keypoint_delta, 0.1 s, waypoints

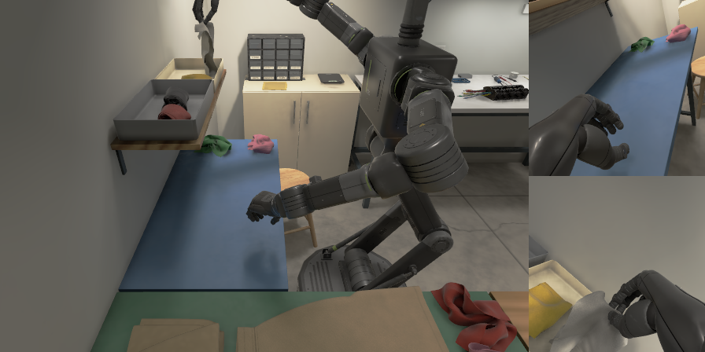R -227 185 1342, -28 96 -5, -94 -29 -17, 0, tips 15 42 123, 21 56 125, 4 57 125, -13 51 122, -28 53 109. L 11 636 748, -1 96 28, 72 20 -67, 22, tips 15 -28 125, 21 -65 125, 4 -66 126, -13 -66 122, -28 -68 109. Base. Camera 1538, 0 55 84, 100 0 0

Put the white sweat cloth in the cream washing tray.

R475514500490498501490497504t501510496i499494498m500495498r500501500l500501500 L500500499t500499500i500501500m500501500r500501500l500501500 B500500500
